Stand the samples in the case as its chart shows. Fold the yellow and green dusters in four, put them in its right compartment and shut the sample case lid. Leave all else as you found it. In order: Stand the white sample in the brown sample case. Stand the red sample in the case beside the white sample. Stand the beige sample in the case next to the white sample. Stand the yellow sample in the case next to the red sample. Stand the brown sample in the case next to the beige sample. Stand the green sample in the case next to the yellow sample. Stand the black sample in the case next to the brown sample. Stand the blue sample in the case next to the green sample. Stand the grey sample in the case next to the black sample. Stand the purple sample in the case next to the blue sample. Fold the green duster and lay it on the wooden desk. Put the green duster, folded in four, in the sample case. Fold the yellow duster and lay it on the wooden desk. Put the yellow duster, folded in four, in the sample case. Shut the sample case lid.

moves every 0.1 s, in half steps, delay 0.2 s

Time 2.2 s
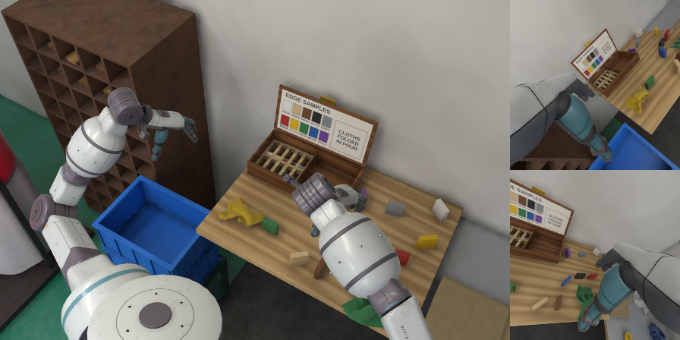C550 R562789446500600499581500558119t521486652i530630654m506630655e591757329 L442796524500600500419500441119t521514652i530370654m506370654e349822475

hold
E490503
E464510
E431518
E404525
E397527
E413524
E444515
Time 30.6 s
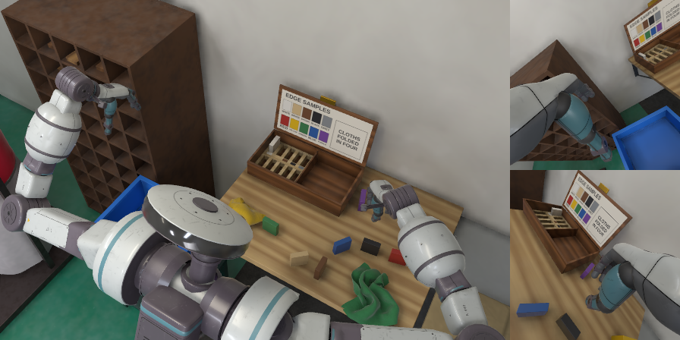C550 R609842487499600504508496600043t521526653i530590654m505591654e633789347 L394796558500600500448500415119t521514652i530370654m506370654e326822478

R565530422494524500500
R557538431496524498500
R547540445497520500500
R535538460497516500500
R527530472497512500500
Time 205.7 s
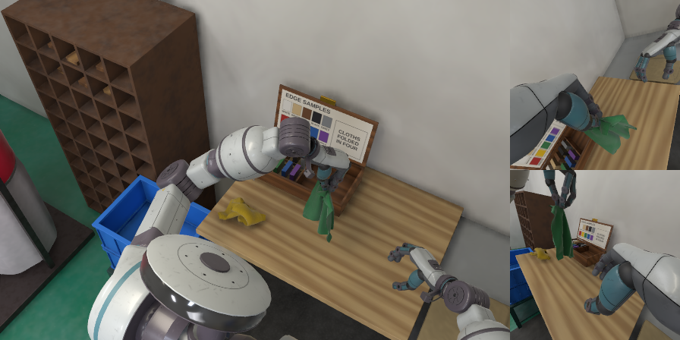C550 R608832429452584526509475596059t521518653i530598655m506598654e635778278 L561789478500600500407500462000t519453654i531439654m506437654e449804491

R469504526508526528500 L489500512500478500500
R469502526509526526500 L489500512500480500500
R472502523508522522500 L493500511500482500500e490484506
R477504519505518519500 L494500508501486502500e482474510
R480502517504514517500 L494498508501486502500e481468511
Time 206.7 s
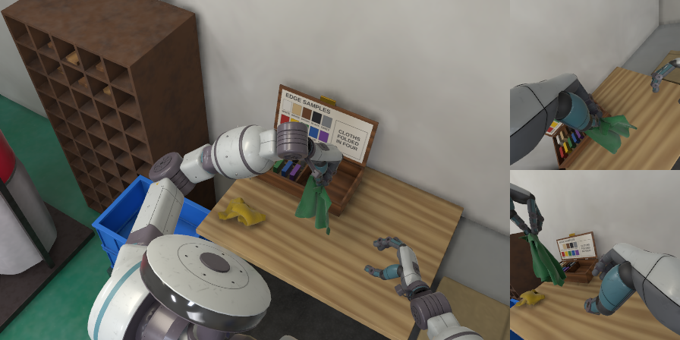C550 R595832441439560551548477585059t521518653i530598655m506598654e636783281 L557788483500600500421500439000t519452654i531439654m506437654e444798494

R486502512503512513500e496538501 L492498506500490500500e484474506
R483502514504512515500e494546502 L494500505500490500500e487478506
R482502515504514515500e491554502 L495500507500490500500
R483502517506516516500e488558505 L495500507500488500500e493486504
R476504521505520522500e485574510 L492500509500484500500e487472506
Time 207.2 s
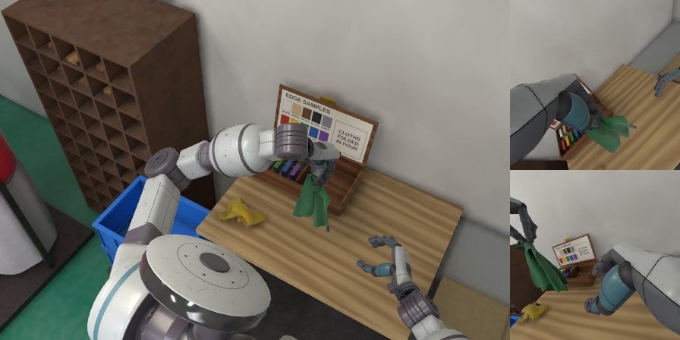C550 R592832444438552558558481579059t521518653i530598655m506598654e635790281 L556789484500600500426500433000t519452654i531439654m506436654e441793495

R467504526506524526500 L489500512500480500500e482464507
R464502528508526528500 L488498513500478500500e487466506
R466502528508526528500 L489500512500480500500e488468505
R469504526507524523500 L492500512500482500500e490468503
R474504522507520520500 L493498511500484500500e490470503
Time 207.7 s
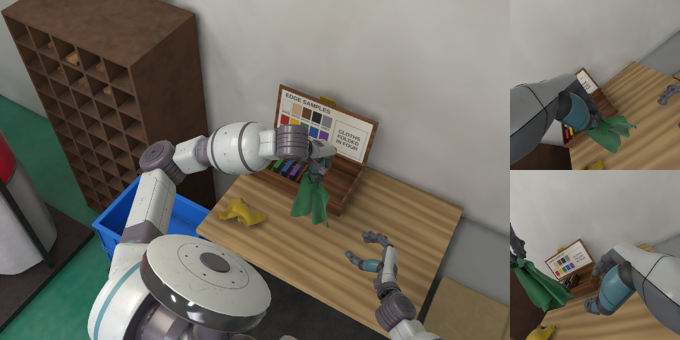C550 R585832450441537572575491566059t521518653i530598655m506598654e631810284 L553789487500600500437500422000t518452654i531439654m506436654e438787496

R479502515506516516500e463578518 L495498507500488500500e493472504
R485504510502510512500e472556513 L495502504500492500500e494478502
R492500506e486528509
R497500503501502502500e495508504
Re498502501
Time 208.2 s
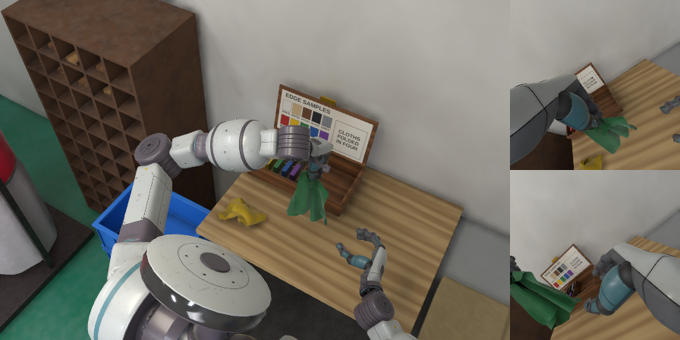C550 R580832455447526581584500555059t521518653i530598655m506598654e622832289 L552788489501600500446500416000t518452654i531439654m506436654e435780497

hold
R500500500
hold
hold
hold
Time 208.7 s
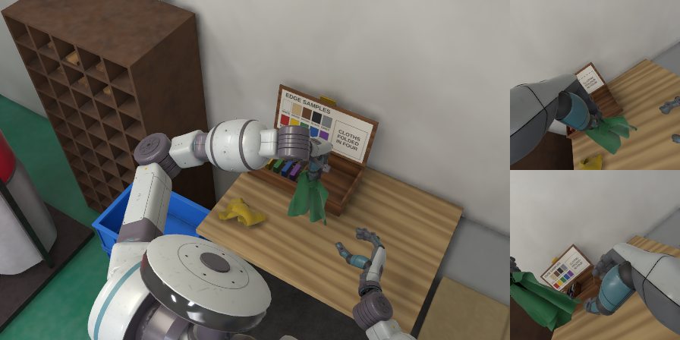C550 R580832455448526581584500554059t521518653i530598655m506598654e622832289 L552789489501600500446500416000t518452654i531439654m506436654e435780497

hold
hold
hold
hold
hold
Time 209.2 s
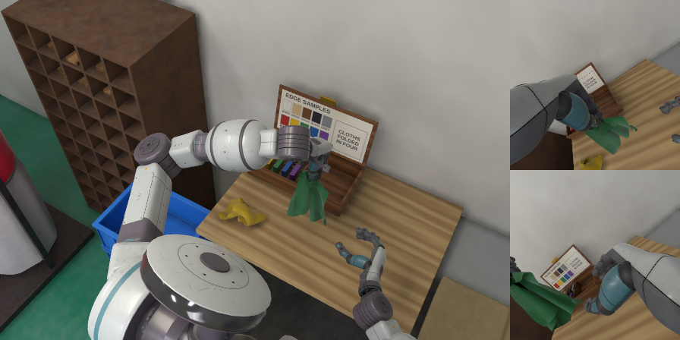C550 R580832455448526581584500554059t521518653i530598655m506598654e622832289 L552789489501600500446500416000t518452654i531439654m506436654e435780497

hold
hold
R498500501t500503500i500499500
R495502507t500507500i500496500m500496500
R490502513500498500500t500507500i500495500m500495500
R482504523501498502500t500505500i500495500m500495500
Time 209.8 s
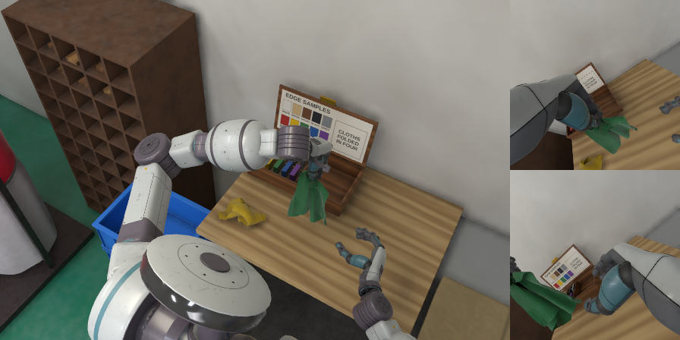C550 R580832455448526581584500554056t521521653i530597655m506598654e622832289 L552789489501600500446500416000t518452654i531439654m506436654e435780497

R476506528501496502500t500503500i500495500m500495500
R469508534503496503500t500499500i500499500m501500500
R468506540504496502500t501504499i500496499m500499500
R465508542504496502500t500501500i500498500m500499500
R467510541504496502500t500502500m500499500e483536548
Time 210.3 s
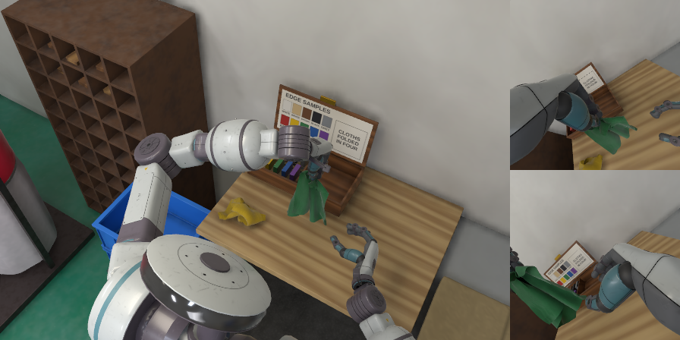C550 R573833463445523580582500557046t521525653i530591655m506593654e619840298 L552789489501600500446500416000t518452654i531439654m506436654e435780497

R467510541t500508499i499495500m500497500e483532548
R469510541501500502500t500499500i499500500
R471508540t500498500i500501500
R474510535
R481506527
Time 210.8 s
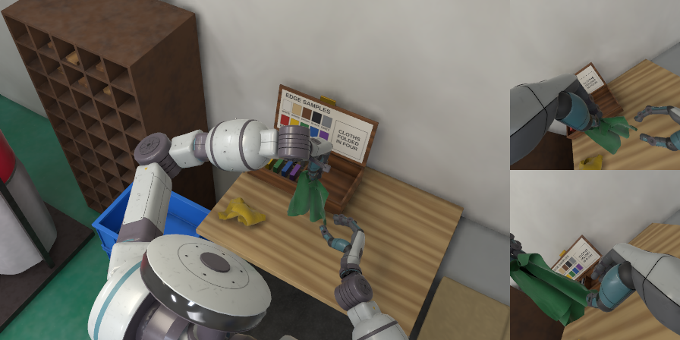C550 R565836473443521579581500558040t521528653i529588655m506589654e614849310 L552789489501600500446500416000t518452654i531439654m506436654e435780497

R487506519
hold
R497502503
hold
hold
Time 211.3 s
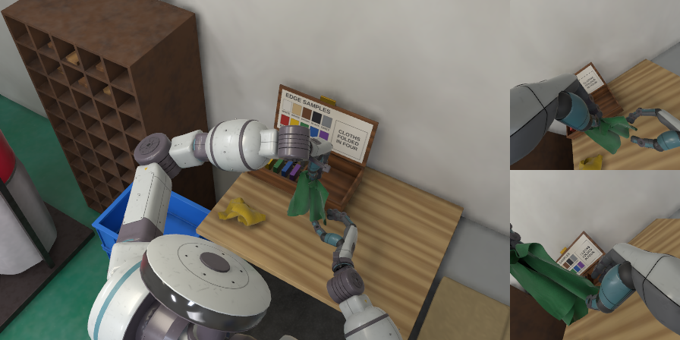C550 R562837478443521580581500558042t521527653i530589655m506589654e611852315 L552789489501600500446500416000t518452654i531439654m506436654e435780497

hold
Rt500503500i500496500m500497500
Rt500505500i500495500m500495500
Ri500494500
Rt500504500i500494500m500495500
Rt500504500i500494500m500495500
Rt500504500i500494500m500495500
Rt500504500i500494500m500495500
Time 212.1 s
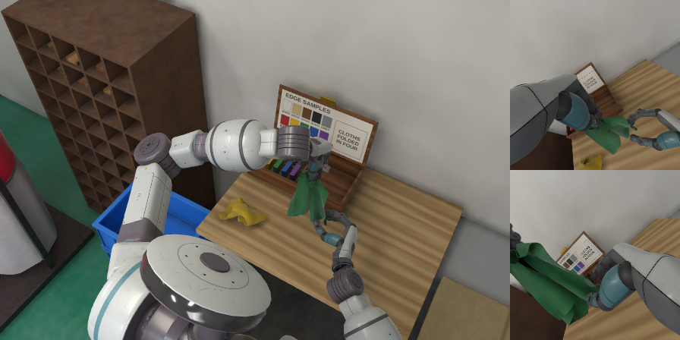C550 R562837478443521580581500558030t521532653i530582655m506583654e611853315 L552789489501600500446500416000t518452654i531439654m506436654e435780497

Rt500504500i500494500m500495500
Rt500504500i500494500m500495500
Rt500504500i500494500m500495500
Rt500504500i500494500m500495500
Rt500505500i500494500m500495500
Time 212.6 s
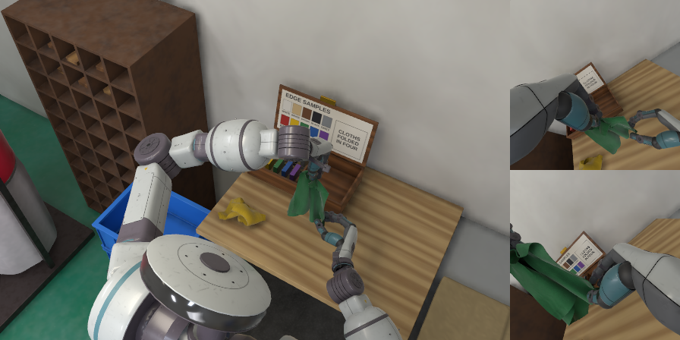C550 R562837478443521580581500558014t522538653i530572655m506574654e611853315 L552789489501600500446500416000t518452654i531439654m506436654e435780497

Rt500505500i500493500m500495500
Rt500505500i500493499m500495500
Rt500505500i500494499m500495500
Rt499505500m500495500
Rt500506500m500495500
